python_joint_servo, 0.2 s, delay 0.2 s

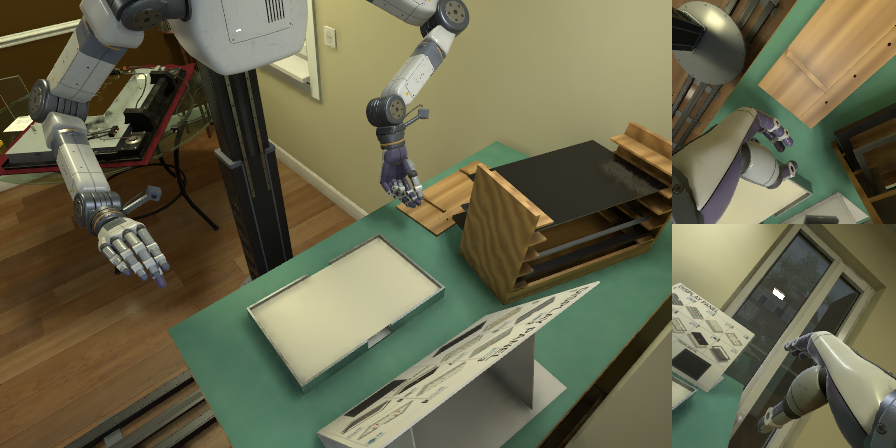R joints -42 34 20 110 10 19 28, 418 -420 227, 82 7 -57, 57 5 82, 96, tips 15 -12 123, 21 106 124, 4 106 125, -13 107 122, -28 104 102. L joints 47 48 -94 115 21 -63 -105, 467 170 106, 88 -15 -46, 45 -8 89, 20, tips 15 -30 124, 24 -64 126, 6 -64 125, -10 -40 66, -21 -39 60. Torso joints 935. Base. Camera 993 -454 763, -60 43 -68, 62 79 -5
right.servo_j([-0.738, 0.589, 0.345, 1.928, 0.178, 0.328, 0.491])
right.gripper.move(0.096)
right.move_thumb(0.015, -0.012, 0.123)
right.move_index(0.021, 0.106, 0.124)
right.move_middle(0.004, 0.106, 0.125)
right.move_ring(-0.013, 0.107, 0.122)
right.move_little(-0.028, 0.104, 0.102)
left.servo_j([0.827, 0.833, -1.638, 2.000, 0.370, -1.098, -1.827])
left.gripper.move(0.020)
left.move_thumb(0.015, -0.030, 0.124)
left.move_index(0.024, -0.064, 0.126)
left.move_middle(0.006, -0.064, 0.125)
left.move_ring(-0.010, -0.040, 0.066)
left.move_little(-0.021, -0.039, 0.060)
torso.move(0.935)
base.move(0.000, 0.000, 0.000)

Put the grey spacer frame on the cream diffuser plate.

right.servo_j([-0.738, 0.590, 0.345, 1.928, 0.178, 0.327, 0.491])
left.servo_j([0.858, 1.099, -1.663, 1.962, 0.422, -0.773, -2.018])
left.move_thumb(0.015, -0.029, 0.124)
left.move_index(0.023, -0.065, 0.126)
left.move_middle(0.006, -0.064, 0.126)
left.move_little(-0.021, -0.039, 0.059)
